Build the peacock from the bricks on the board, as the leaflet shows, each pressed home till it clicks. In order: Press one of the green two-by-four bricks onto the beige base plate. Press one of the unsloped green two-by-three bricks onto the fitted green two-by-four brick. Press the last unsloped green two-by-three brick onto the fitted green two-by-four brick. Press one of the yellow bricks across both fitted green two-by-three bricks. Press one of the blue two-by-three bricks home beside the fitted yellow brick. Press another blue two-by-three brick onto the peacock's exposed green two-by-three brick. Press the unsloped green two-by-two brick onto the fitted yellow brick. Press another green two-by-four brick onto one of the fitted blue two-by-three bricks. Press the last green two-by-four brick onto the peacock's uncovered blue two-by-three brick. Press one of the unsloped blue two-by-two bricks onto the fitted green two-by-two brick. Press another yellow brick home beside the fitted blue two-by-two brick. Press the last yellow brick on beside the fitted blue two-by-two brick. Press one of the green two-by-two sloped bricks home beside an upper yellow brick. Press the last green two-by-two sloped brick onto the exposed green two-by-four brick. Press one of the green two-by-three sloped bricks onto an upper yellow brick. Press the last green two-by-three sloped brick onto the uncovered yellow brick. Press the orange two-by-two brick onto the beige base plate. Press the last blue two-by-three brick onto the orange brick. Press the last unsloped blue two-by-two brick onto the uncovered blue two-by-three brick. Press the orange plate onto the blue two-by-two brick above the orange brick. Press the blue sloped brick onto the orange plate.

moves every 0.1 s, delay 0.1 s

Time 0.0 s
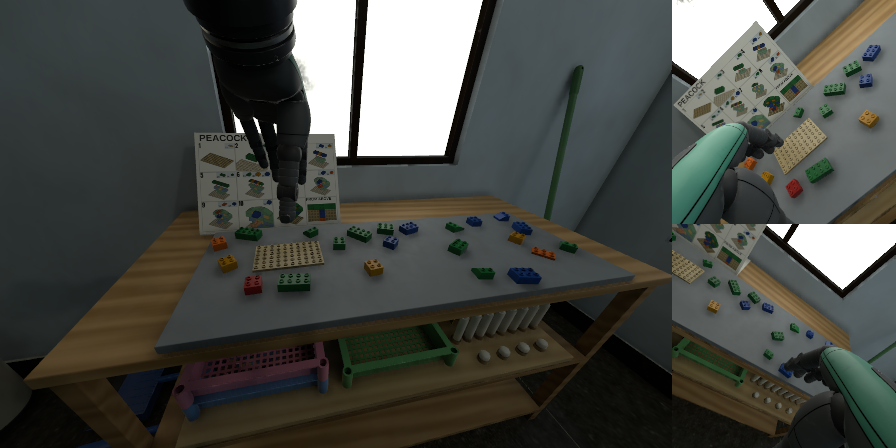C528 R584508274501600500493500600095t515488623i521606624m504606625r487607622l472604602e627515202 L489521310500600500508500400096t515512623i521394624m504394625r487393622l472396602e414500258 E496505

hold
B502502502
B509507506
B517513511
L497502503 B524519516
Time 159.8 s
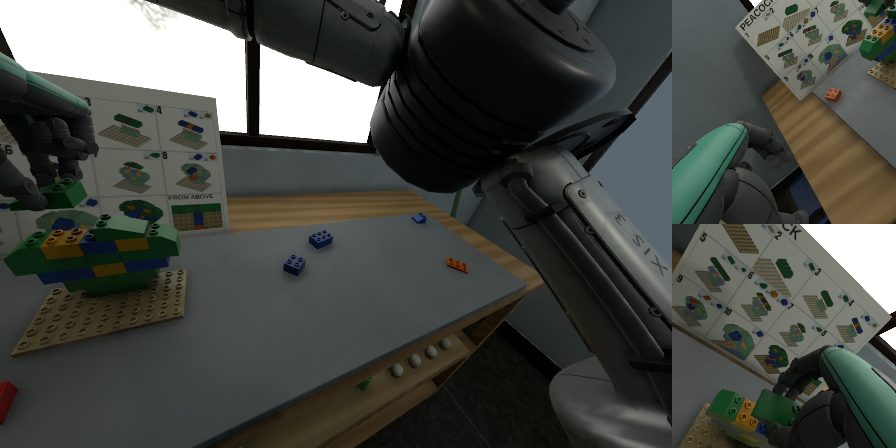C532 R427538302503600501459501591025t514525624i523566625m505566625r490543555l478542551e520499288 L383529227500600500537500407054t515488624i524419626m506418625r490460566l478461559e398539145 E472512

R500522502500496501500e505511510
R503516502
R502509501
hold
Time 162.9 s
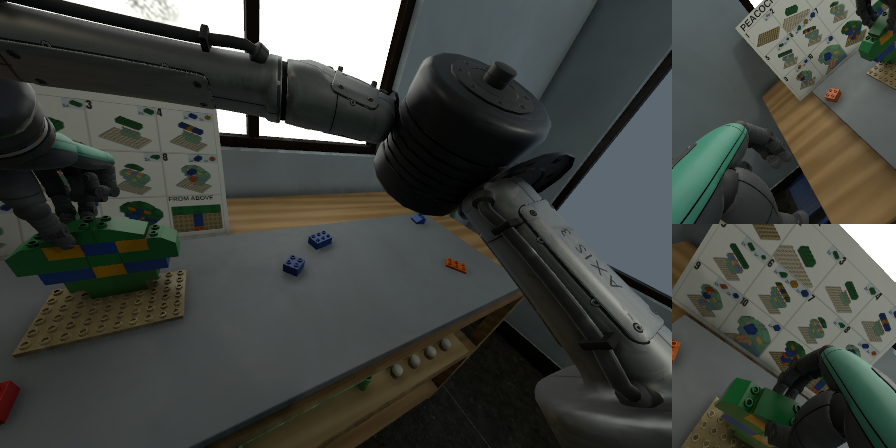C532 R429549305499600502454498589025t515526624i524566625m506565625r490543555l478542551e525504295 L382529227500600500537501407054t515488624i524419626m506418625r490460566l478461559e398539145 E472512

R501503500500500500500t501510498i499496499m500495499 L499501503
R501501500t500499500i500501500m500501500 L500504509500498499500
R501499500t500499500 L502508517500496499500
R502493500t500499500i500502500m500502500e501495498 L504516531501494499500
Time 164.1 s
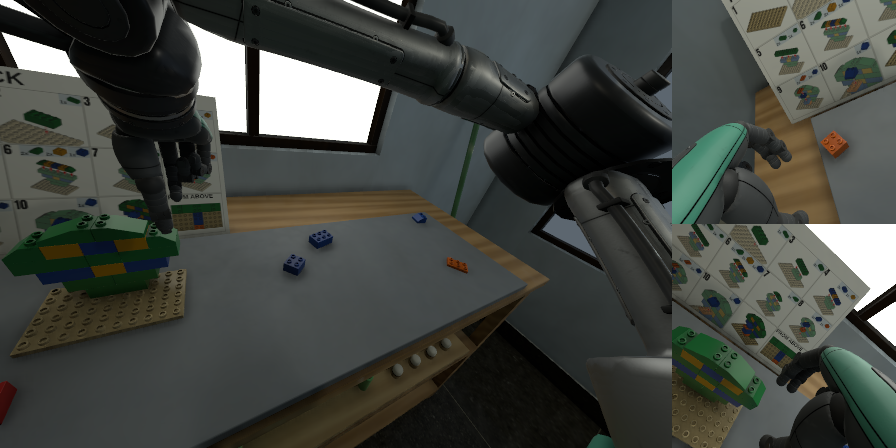C532 R465538308498600502453498588054t515512624i524581625m507581625r490540563l479539557e561500300 L388555276507600505568499427054t515488624i524419626m506418625r490460566l478461559e387527173 E472512

R567493509499499499500r500500502e565512494 L506526549503489499500e496492546
R567494508r500500502 L504521537502492499500
R566494508499499499500r500500502l501500501 L502513523502494500500
R566493508 L501506511
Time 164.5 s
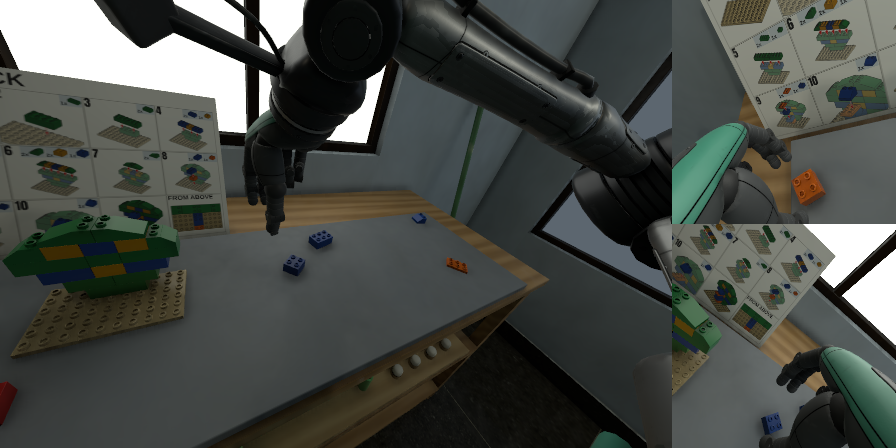C532 R493535312498600501451498587054t515512624i524581626m507581625r490540565l478539559e589507296 L390564292508599509577499436054t515488624i524419626m506418625r490460566l478461559e386526189 E472512

R567493508500499498500
R567494508499498498500 L500500500500500500500
R567494508
R567494509
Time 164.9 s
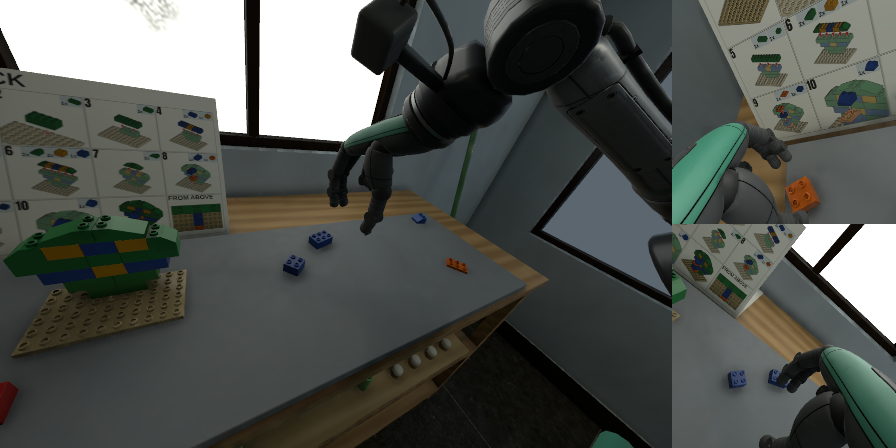C532 R521533315499600501450499586054t515512624i524581626m507581625r490540566l479539559e611521284 L390564293508599509577500437054t515488624i524419626m506418625r490460566l478461559e386526190 E472512

R568494508500499499500
R568494508
R567493508499499499500
R564494508
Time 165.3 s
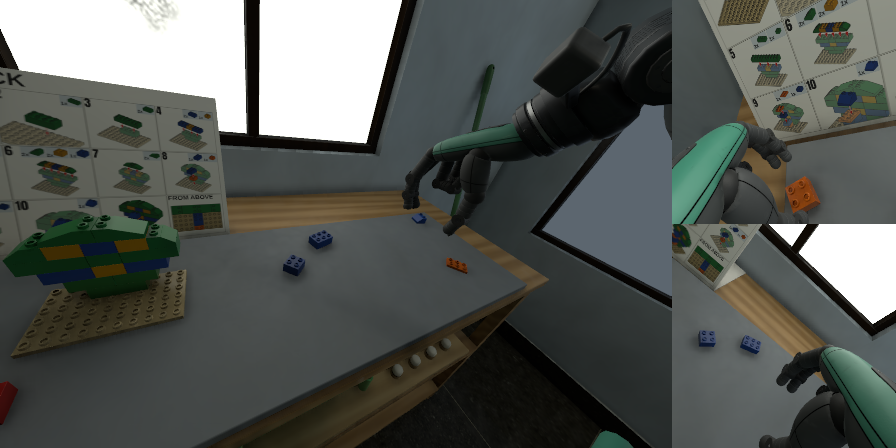C532 R550530319499600501448499586054t515512624i524581626m507581625r490540566l479539559e623534268 L390564293508599509577500437054t515488624i524419626m506418625r490460566l478461559e386526190 E472512

R559495507499499499500
R545496506
R529497503
R513498502
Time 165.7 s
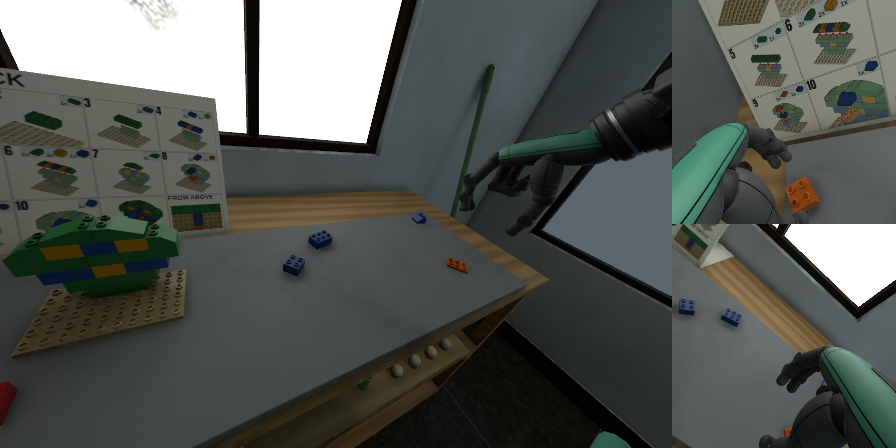C532 R569529321499600500447499585054t515512624i524581626m507581625r490540566l479539559e626539261 L390564293508599509577500437054t515488624i524419626m506418625r490460566l478461559e385526190 E472512

R504499501500500499500
R500500500
hold
L501501499t500497500i500503500m500503500
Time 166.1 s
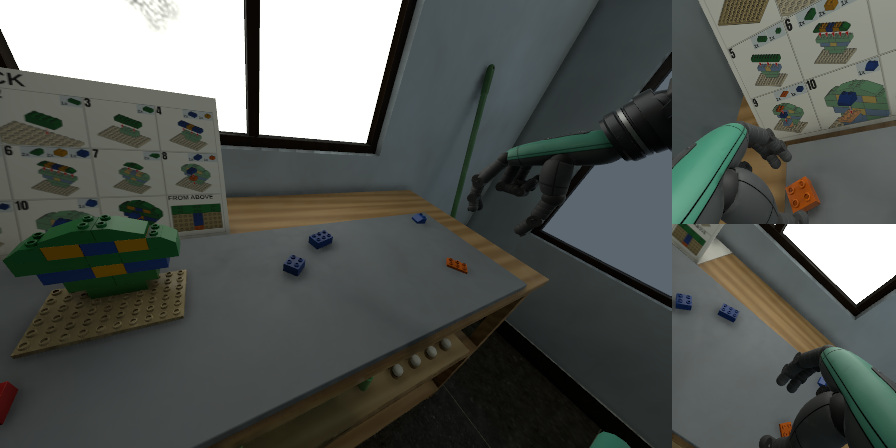C532 R570529321500600500447500585054t515512624i524581626m507581625r490540566l479539559e626539260 L390564293508599509577500437054t515488624i524419626m506418625r490460566l478461559e386526190 E472512

L500507498t500495500i500505500m500505500
L499515497500499500500t500495500m500505500
L499519497t500496500i500506500m500505500
L500518499t500496500i500506500m500505500
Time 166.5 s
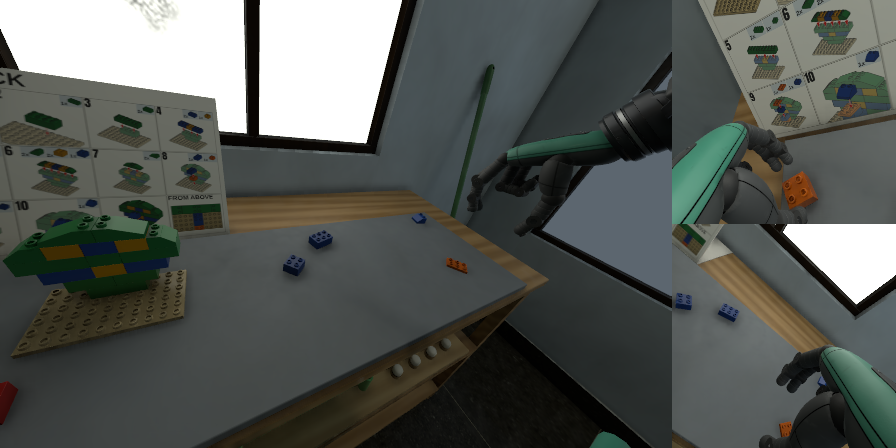C532 R570529321500600500447500585054t515512624i524581626m507581625r490540566l479539559e626539260 L390571292508599509578500437042t515482624i524426626m506425625r490460566l478461559e385528189 E472512

L500511500t500496500i500506500m500505500
L500505500t500496500i500506500m500505500
Lt500496500i500506500m500505500
Lt500496500i500506500m500505500
